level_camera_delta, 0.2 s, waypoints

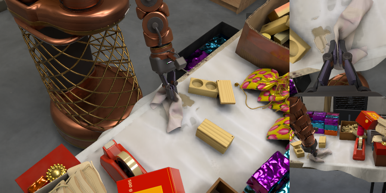R 82 629 527, 25 87 -42, -86 0 -52, 2. Camera 1413, 0 77 64, 100 0 0

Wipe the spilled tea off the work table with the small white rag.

R505510532501491500498
